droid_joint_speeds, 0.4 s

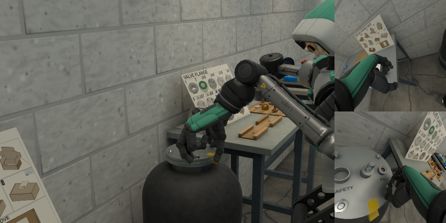R joints 103 45 -110 116 -121 98 -49, 469 -202 32, 0 0 -100, 52 -85 0, 4, tips 18 33 106, 18 61 108, 7 44 65, -10 41 58, -21 40 53. L joints 136 114 -95 137 82 -91 32, 339 400 231, 0 -1 -100, -99 -17 1, 44, tips 15 -17 125, 24 -76 125, 6 -77 125, -10 -40 66, -22 -39 60. Torso joints 248. Base. Camera 113 1223 567, 34 -90 -26, -94 -35 -3

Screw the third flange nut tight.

[0.20, -0.55, -0.28, -0.89, 1.31, 0.22, 1.49, 1.00, 0.001, 0.003, -0.002, 0.000, 0.000, 0.000, 0.000, 0.003, -0.002, -0.001, 0.004, -0.006, -0.001, 0.002, -0.003, 0.00, 0.00, 0.00, 0.00, 0.00, 0.00, 0.00, 0.54, 0.000, 0.000, 0.000, 0.000, 0.000, 0.000, 0.000, 0.000, 0.000, 0.000, 0.000, 0.000, 0.000, 0.000, 0.000, -0.001, 0.000, 0.000, 0.000]
